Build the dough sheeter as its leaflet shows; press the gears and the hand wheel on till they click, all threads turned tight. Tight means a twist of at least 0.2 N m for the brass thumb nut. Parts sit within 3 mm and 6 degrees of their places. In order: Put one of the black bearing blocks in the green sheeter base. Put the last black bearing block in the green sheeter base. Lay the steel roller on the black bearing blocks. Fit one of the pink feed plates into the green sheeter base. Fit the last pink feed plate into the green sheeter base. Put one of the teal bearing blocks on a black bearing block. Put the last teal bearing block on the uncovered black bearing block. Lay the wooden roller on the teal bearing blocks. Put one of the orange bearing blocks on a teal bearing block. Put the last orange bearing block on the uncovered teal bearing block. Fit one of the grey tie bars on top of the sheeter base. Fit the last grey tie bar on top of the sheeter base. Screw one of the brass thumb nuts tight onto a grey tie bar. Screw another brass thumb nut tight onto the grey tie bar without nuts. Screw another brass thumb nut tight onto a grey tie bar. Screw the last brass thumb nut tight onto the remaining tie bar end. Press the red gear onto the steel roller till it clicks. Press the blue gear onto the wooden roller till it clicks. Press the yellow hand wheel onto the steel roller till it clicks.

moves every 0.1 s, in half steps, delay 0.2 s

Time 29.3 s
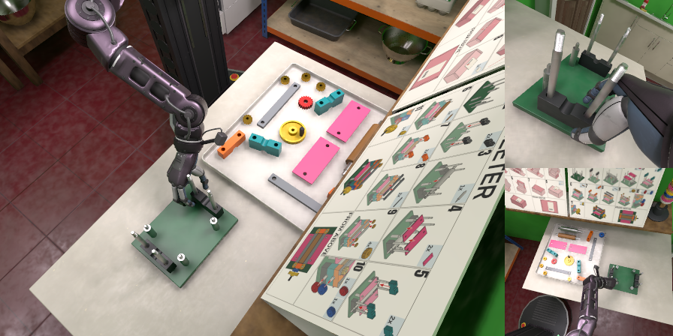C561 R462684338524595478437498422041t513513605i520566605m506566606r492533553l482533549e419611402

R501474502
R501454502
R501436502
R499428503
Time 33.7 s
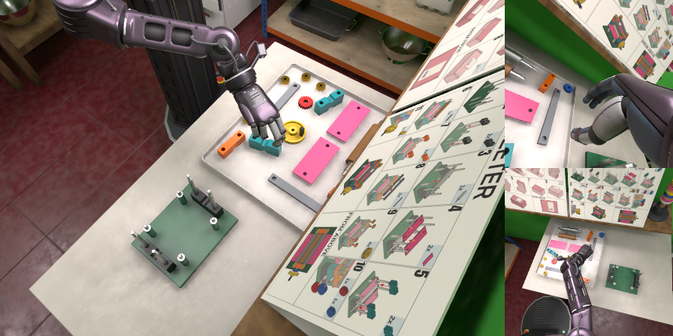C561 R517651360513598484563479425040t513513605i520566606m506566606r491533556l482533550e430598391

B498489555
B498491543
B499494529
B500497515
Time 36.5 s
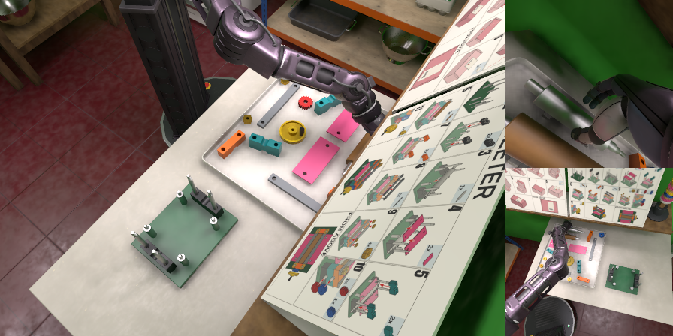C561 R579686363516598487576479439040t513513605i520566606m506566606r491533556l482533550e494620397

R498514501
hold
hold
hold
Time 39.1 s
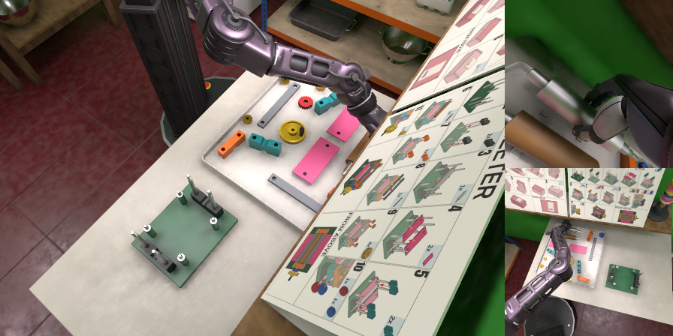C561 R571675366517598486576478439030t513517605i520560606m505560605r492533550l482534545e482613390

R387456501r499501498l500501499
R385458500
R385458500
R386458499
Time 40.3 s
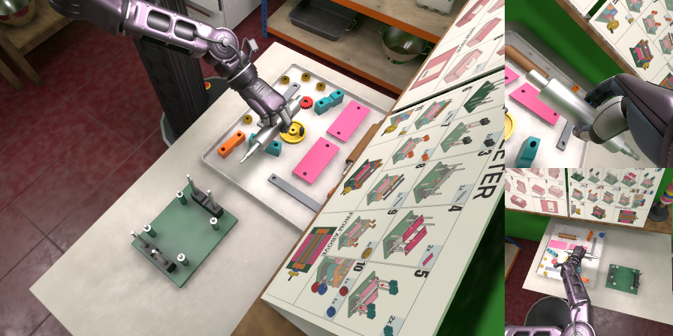C561 R505652366516598486575479438030t513517605i520560606m505560605r491535547l482535543e421582395

R445478500
R474488501
hold
hold
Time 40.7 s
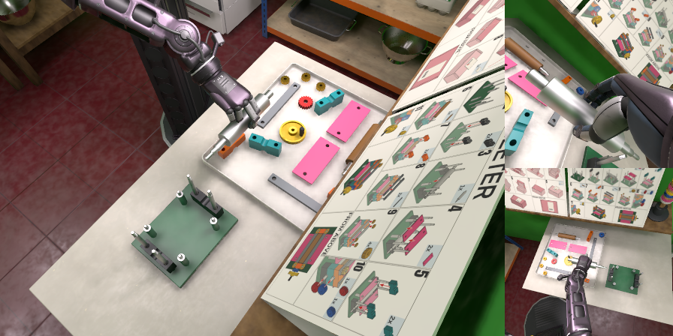C561 R492648365516598487576479438030t513517605i520560606m505560605r491535547l482535543e412575402

hold
R501496502
hold
hold
R504498503
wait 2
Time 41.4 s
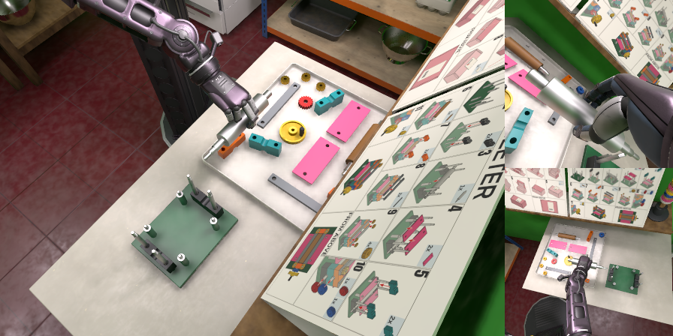C561 R492648365516598487576479438030t513517605i520560606m505560605r491535547l482535543e412575402

R501496502
hold
B500499500
B497494500
B491485500
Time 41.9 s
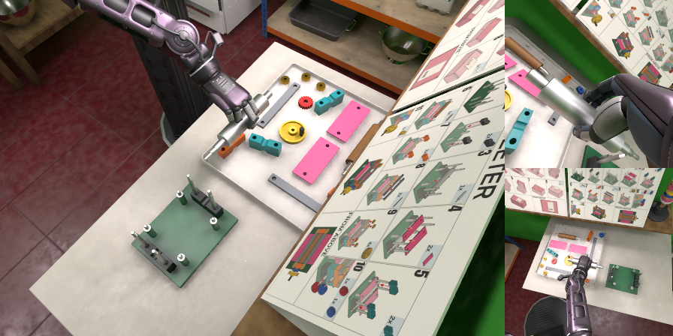C561 R492648365516598487576479438030t513517605i520560606m505560605r491535547l482535543e412575402

B484474500
B479464500
B474456500
B471451500
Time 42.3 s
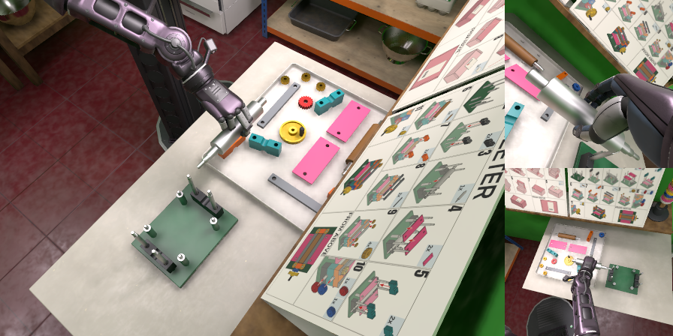C561 R486648356516598487576479438030t513517605i520560606m505560605r491535547l482535543e405575393

B469447499
B469447499
B470449500
B473454500
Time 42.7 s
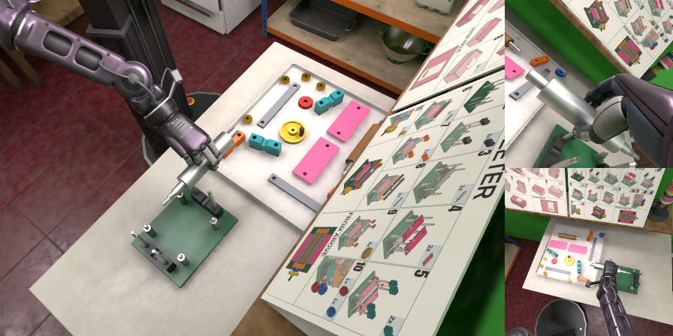C561 R469648336516598487575479438030t513517605i520560606m505560605r491535547l482535543e389575373

B477460500
B482468500
B487478500
B494490500
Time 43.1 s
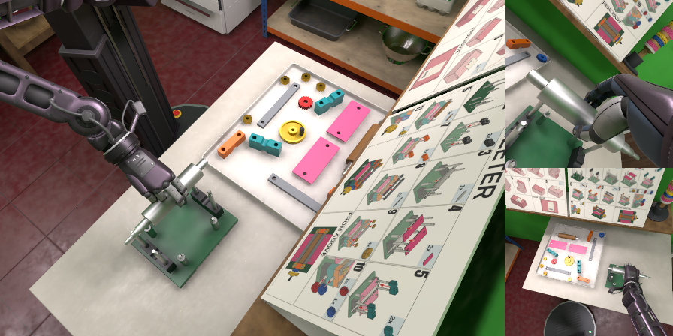C561 R456648319516598487575479438030t513517605i520560606m505560605r491535547l482535543e376575357

hold
hold
hold
hold
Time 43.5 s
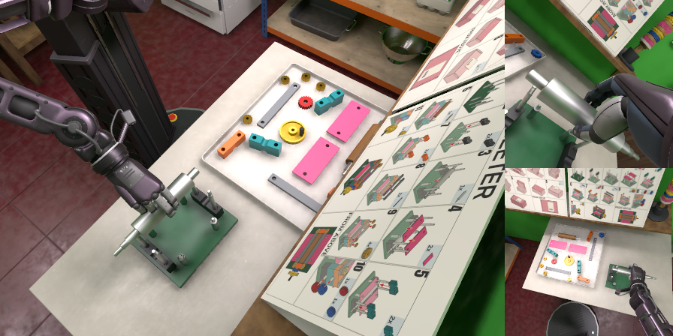C561 R455648318516598487576479438030t513517605i520560606m505560605r491535547l482535543e375575354

hold
hold
hold
R503514505
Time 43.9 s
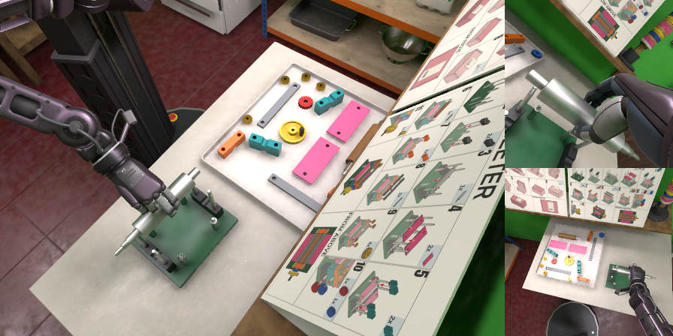C561 R455648317516598487575479438030t513517605i520560606m505560605r491535547l482535543e375575354

R503536507
R503560507t503522494i498488497m500490497r500501500
R503570505
R503576505
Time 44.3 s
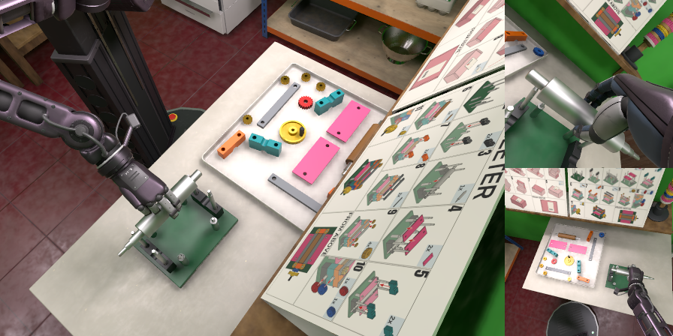C561 R455655318516598487575479438030t513517605i520560606m505560605r491535547l482535543e374582353

R500574504
R500564504
R502550504
R501526502
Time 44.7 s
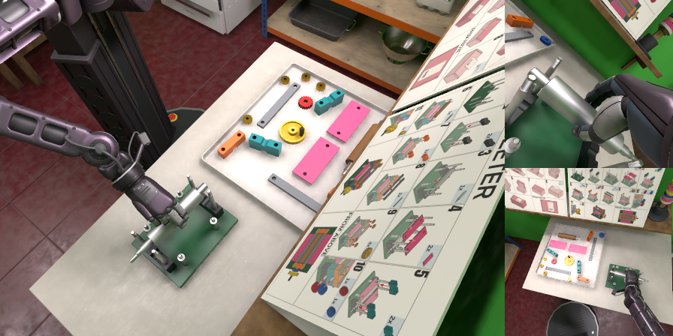C561 R455671318516598487575479438030t514517605i519560606m505560606r492536547l482535543e376595350

hold
Rt500522494m500491497
hold
hold
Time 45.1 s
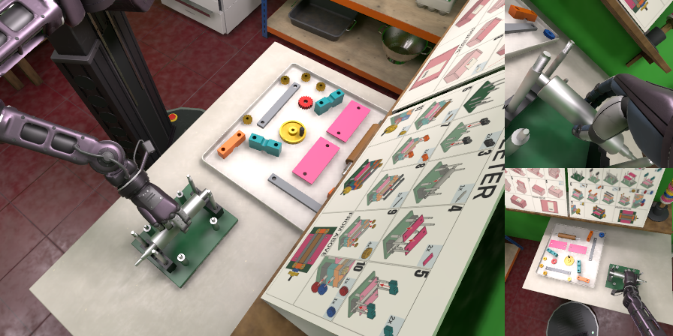C561 R455675318516598487575479438030t514517605i519560606m505560606r492536547l482535543e376597349

R502496504
R502498504
R501512502499498503500
R501524502497496504500
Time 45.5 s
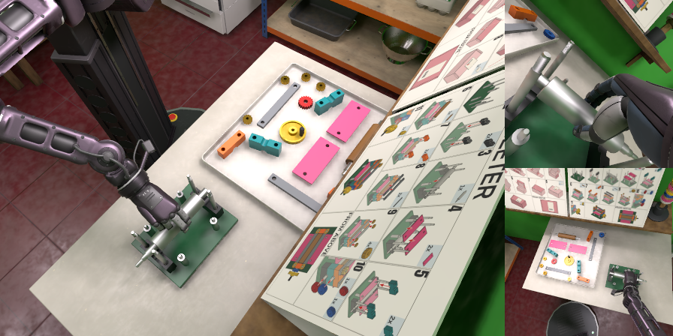C561 R455675318516598487575479438030t513517605i519560606m506560606r492536547l482535543e376598349

R501530502
R503528501
R502520504
R502514504
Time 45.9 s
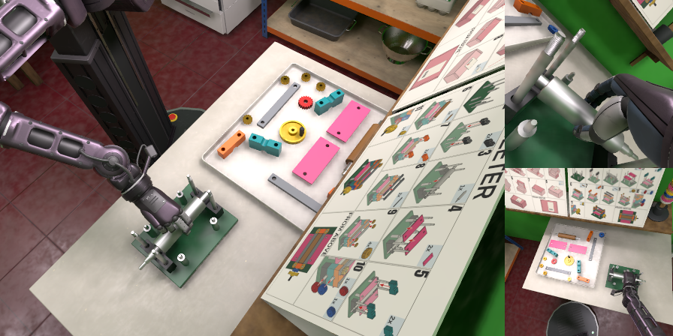C561 R455681318515598486577480439030t513517605i519560606m506560606r492536547l482535543e378602349

R499506503
hold
R501496502
hold
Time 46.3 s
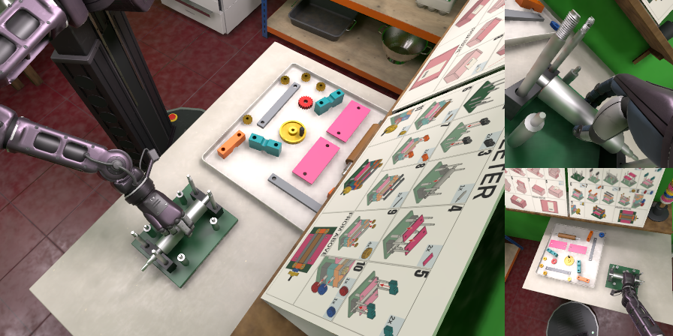C561 R455683318515598486577480439030t513517605i519560606m506560606r492536547l482535543e378603349

hold
R501498502t501511498i500494499m500495499
Rt499500500i500499500m500499500
Rt500498500i500502500m500502500
Rt500496500i500504500m500504500
Rt500491499i500511499m500511499r500500501l500500501
Rt500480499i500520499m500520499r500497503l500500503
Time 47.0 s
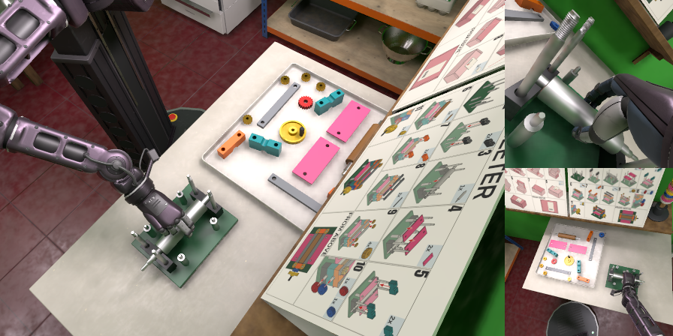C561 R455683318515598486577479439035t513514605i519562606m506562606r492536547l482535543e378603348

Rt500484500i500516500m500516500r500498505l500499503
Rt500491500m500510500r500499503l501497503
Rr500500502l501498503
Rr500500502l500499503
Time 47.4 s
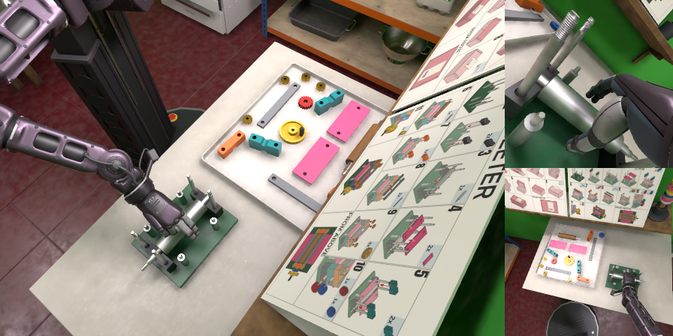C561 R455683318515598486577480439071t513497605i520581606m506581606r492534552l482533547e378603348

hold
Rr500500502
R501484502r500500502l501500501
R501462502
R511438508
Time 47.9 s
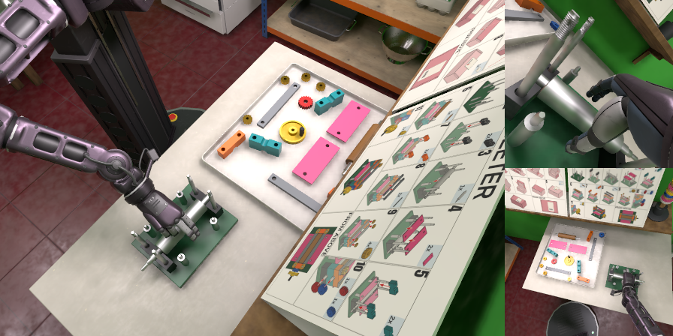C561 R455682318515598486577479439071t513497605i520581606m506581606r492533554l482533549e378603349

R528420517r500500501
R549412527501500502500
R566412535502500504500
R576414541504500505500
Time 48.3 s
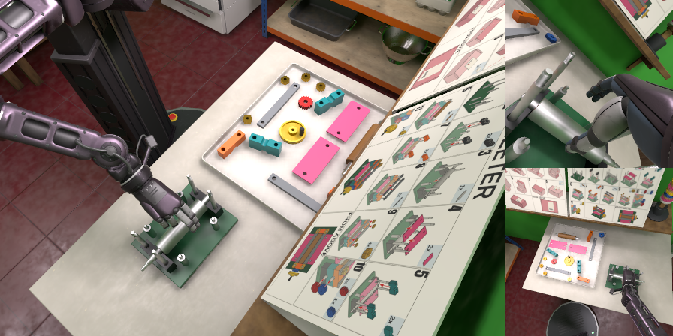C561 R461665322514598486577480439071t513497605i520581606m506581606r492533555l482533550e379593348

R582420545504500505500
R590434552504500505500
R596456556504500505500
R604482559505500506500
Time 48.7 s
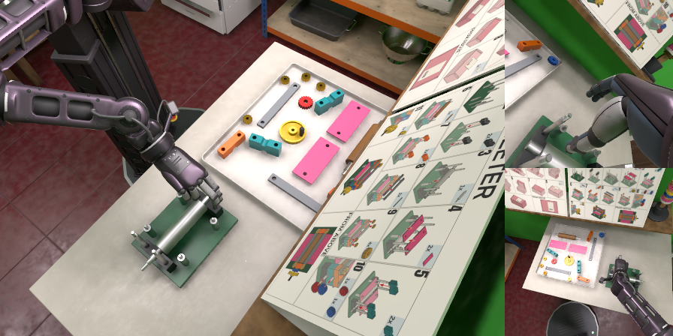C561 R477651331511599489577485438071t513497605i520581606m506581606r492533555l482533550e389588343

R606508558505500506500
R604530559504500505500
R600542556504500505500
R596548556504500505500
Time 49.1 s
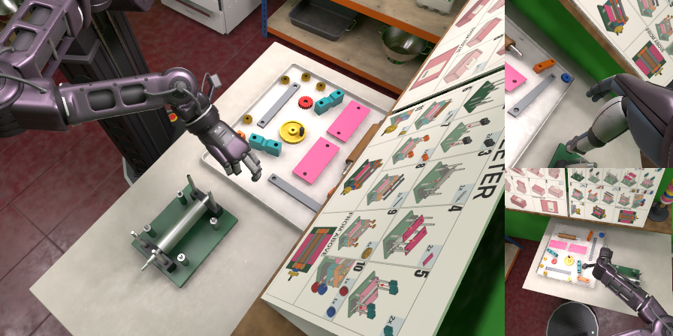C561 R498653342506600493578491438071t513497605i520581606m506581606r492533555l482533550e411597337

R596550556504500505500
R596552556504500505500e614544520
R595550554504500505500e610538529
R596550556504500503500e607536537
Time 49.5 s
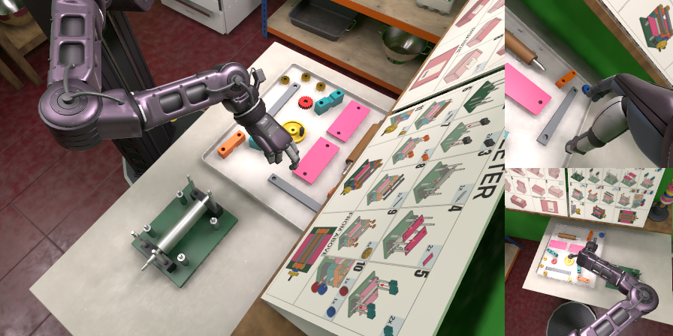C561 R515663352503600496578495438071t513497605i520581606m506581606r492533555l482533550e435606338

R595550554504500503500
R580552546504500503500
R551554531
R523544515
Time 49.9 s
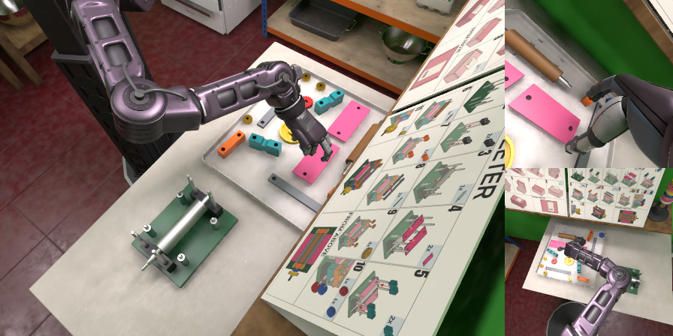C561 R533673362500600499578500437071t513497605i520581606m506581606r492533555l482533550e455614347

R505524506
R498506501
hold
R498496501500500500500
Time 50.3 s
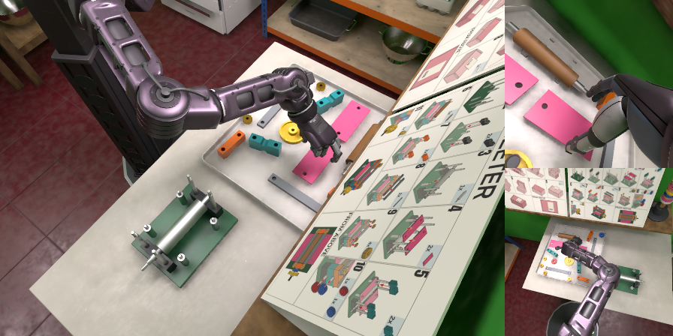C561 R536679364500600500578500437071t513497605i520581606m506581606r492533555l482533550e459617350

hold
hold
hold
hold
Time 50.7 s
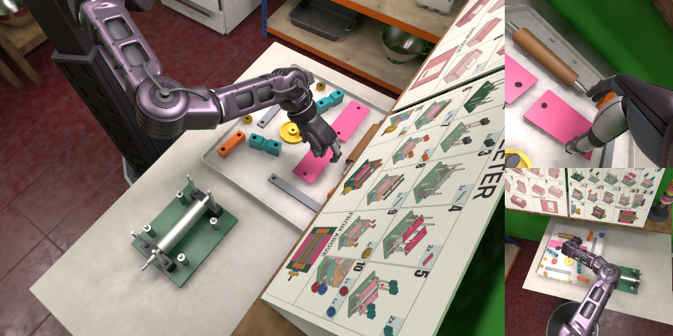C561 R536679364500600500578500437071t513497605i520581606m506581606r492533555l482533550e458617350

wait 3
R497524504
R496550502502500499500
R496562502
R498554501
R497534504
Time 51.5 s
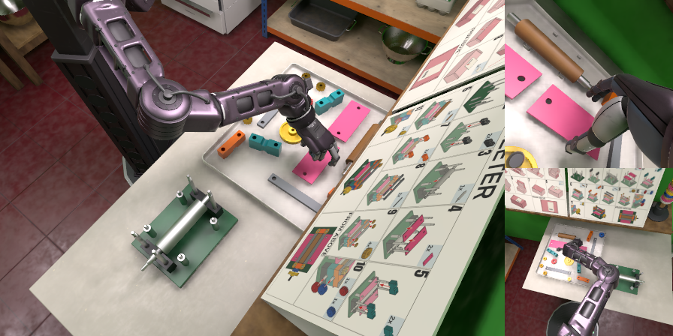C561 R536687364500600501578501437071t513497605i520581606m506581606r492533555l482533550e459621351

hold
R499500503
hold
hold
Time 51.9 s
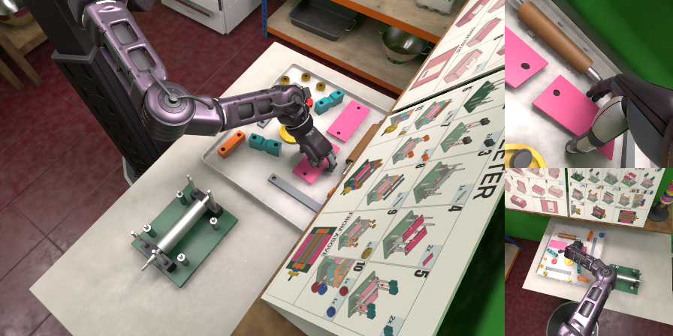C561 R536691364500600501578500437071t513497605i520581606m506581606r492533555l482533550e459623352

Rt500505500i500496500m499496500
hold
Rt500505500i500496500m500496500
Rt500504500i500496500m500495500
Rt500505500i500496500
Ri500496500m500495500
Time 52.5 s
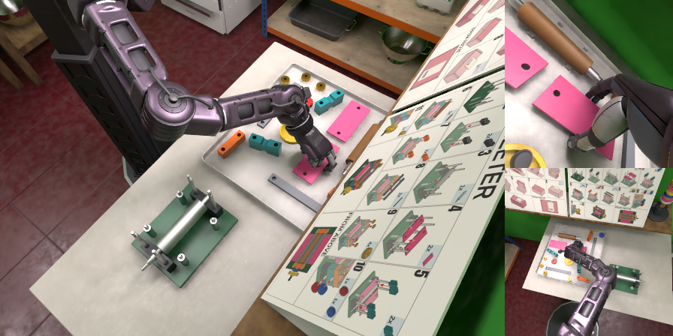C561 R536691364500600501578500437060t513503605i519576606m505576606r492533555l482533550e459623352

Rt500499500i500501500m500500499
Rt500506500i500498500m500497499r500500499
Rt500513500i500495500m500495499r500500498l500500498
Rt501519499i500492500m500492499r500500497
R498486501t501517499
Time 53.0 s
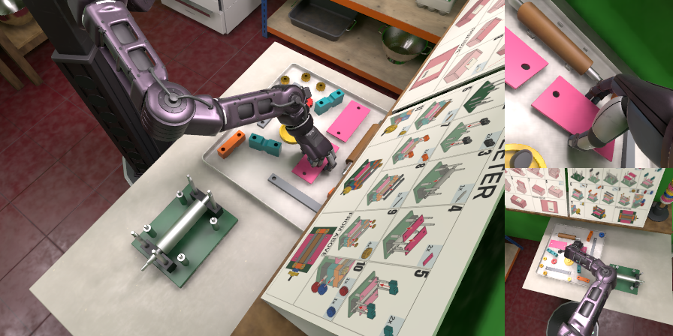C561 R536691364500600501578500437056t513505605i520574605m505574605r492533555l482533549e459623352

R498464501i500491500m500490499r500500498l501500498
R490444494r500500498e489468481
R474434484i499491500r500500498l501500498
R453434467t501517498r500500498l500500498
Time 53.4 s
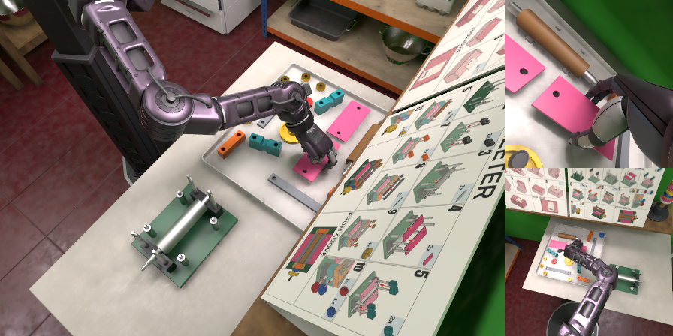C561 R535684363500600501578500437055t513506605i520574605m506574605r492533552l483533547e458620350

R435438454
R424444444r500500498l500500498
R418446442
R418446442
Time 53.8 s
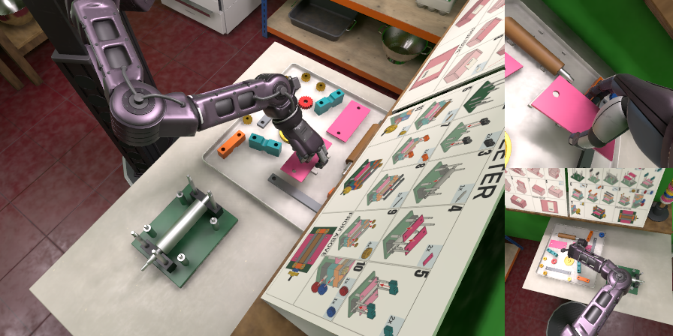C561 R524673355500600501578500437055t513506604i520574605m506574605r492533550l482533545e445612342

R421446443
R421446443t501517499r500501499l500501499
R420446441
R421448443
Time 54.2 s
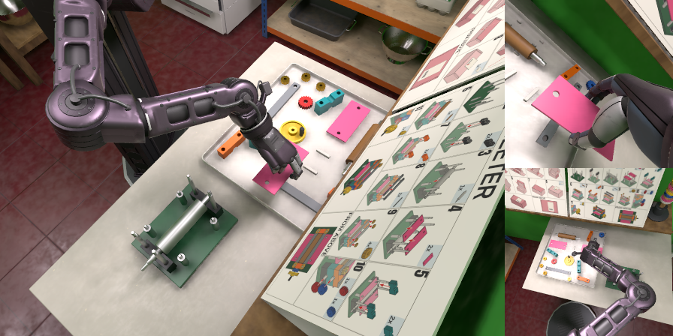C561 R508663343500600501578500437055t513506604i520574605m506574605r492533549l482533544e426603337

R420452441
R418458440r499501499l500501500
R414466437
R413480435498502501500e415472521
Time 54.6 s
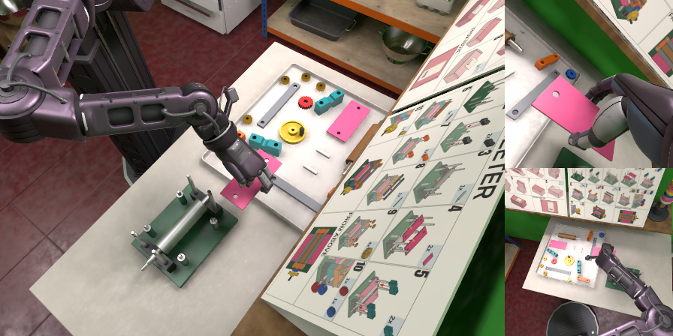C561 R492653330500600501578500437055t513506605i520574606m506574605r492534548l482534543e407595337

R413496435e423480524
R417514438r500501500
R422530440
R437550453
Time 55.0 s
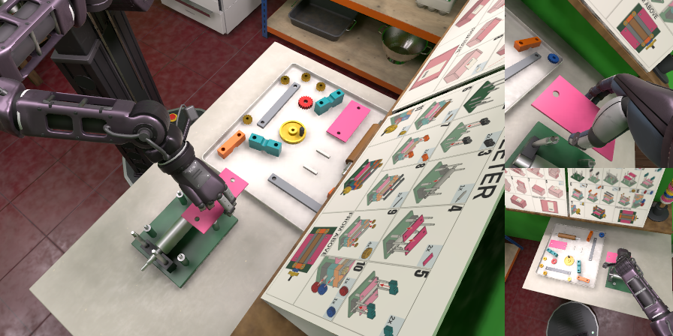C561 R472653316500600500578500437055t513506605i520574606m506574605r491535547l482535543e391590342

R461570470
R482580486
R496574497
R501552502
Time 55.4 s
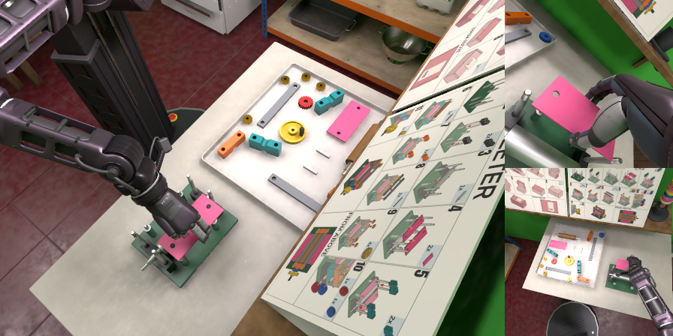C561 R465664310500600500578500437055t513506605i520574606m506574605r491535547l482535543e390589343

R502524504
hold
hold
hold
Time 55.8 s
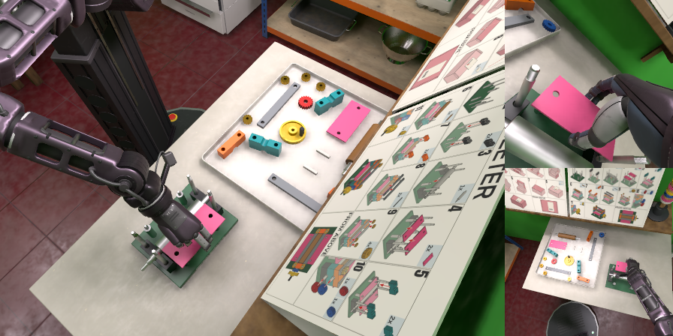C561 R465671310500600500577500437055t513506605i520574606m506574605r491535547l482535543e392591341

hold
hold
hold
R504500503
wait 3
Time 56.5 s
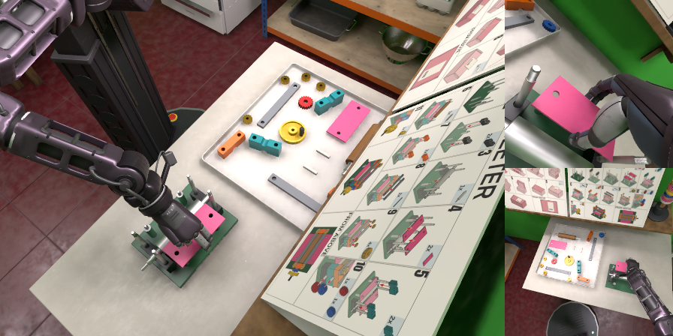C561 R465671310500600500577500437055t513506605i520574606m506574605r491535547l482535543e392592341

R501508502502500499500
R503516501
R503520501503500501500
R501520502
R501522502
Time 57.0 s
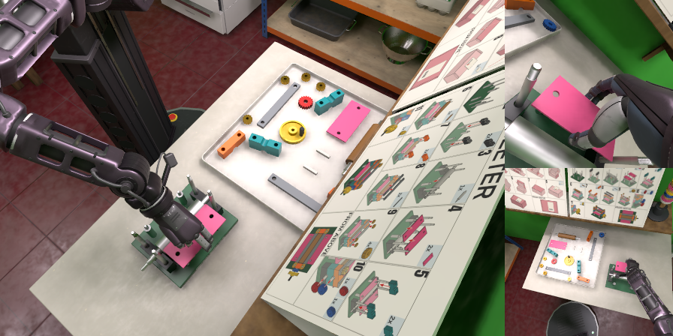C561 R465674310501600501578500437055t513506605i520574606m506574605r491535547l482535543e394592341

R502520504
R501514502
hold
hold
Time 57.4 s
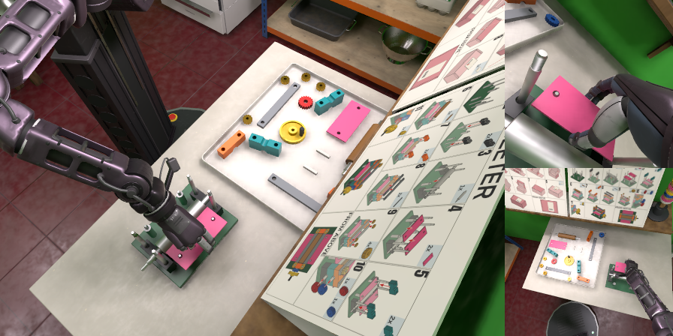C561 R465678310500600502578501437055t513506605i520574606m506574605r491535547l482535543e396594340

hold
Rt500509500i500496500m500496500
R503498501t499500500i500499500m500499500
R504496500t500498500i500502500m500502500
R503492501t500496500i500504500m500504500
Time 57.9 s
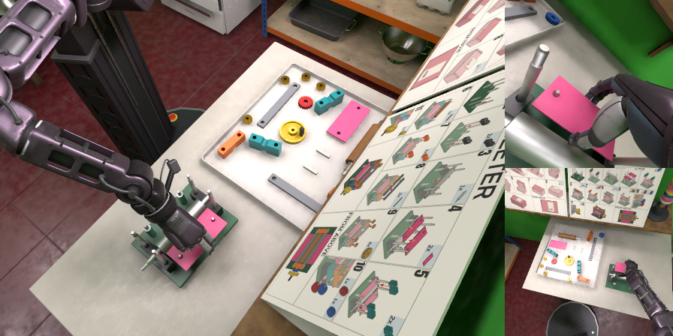C561 R465678309500600502577501437057t513504605i520574605m506574605r491535547l482535543e396594340

R500474504t500493500i500508500m500507500r500500501l500500501
R502454513i500505500r500499504l500499503
R518440538t500497500r500499503
R537440567r500499505l501498504e483500506
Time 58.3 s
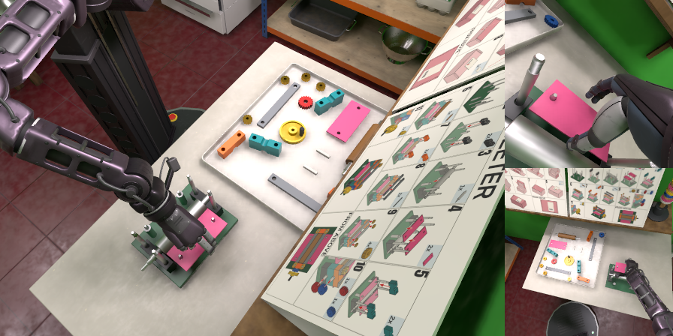C561 R466673310500600502577501437070t513498605i520581606m506580605r492535549l482535544e394592341

R551444587
R556446593r500500504l500499503
R561454593r500500502
R570464593r500500502l500500501
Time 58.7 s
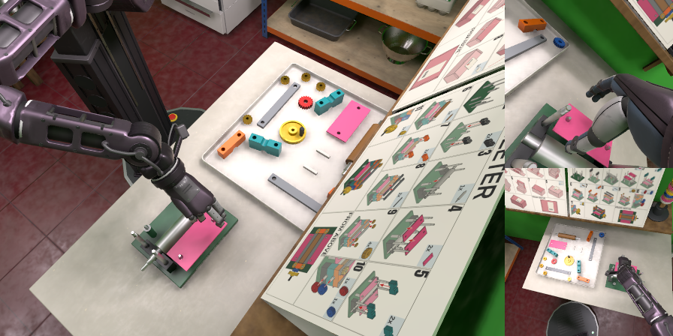C561 R474662325500600501577501437071t513497605i520580606m506581605r492534554l482533548e393592341

R578476591l501500501
R585488588
R590502581
R594512575
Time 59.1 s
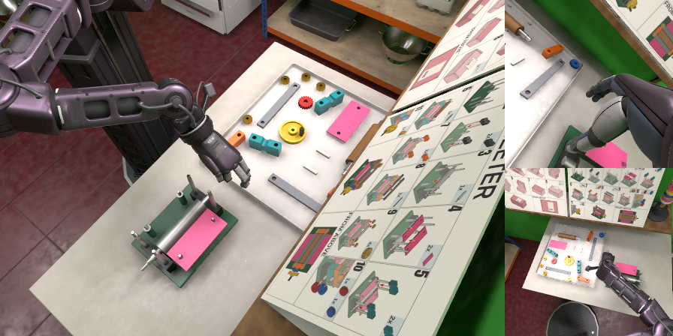C561 R489656343500600501577501437071t513497605i520580606m506581605r492534555l482532550e407596337

R597520571497498499500
R598524570e624528513
R598526568
R598524568
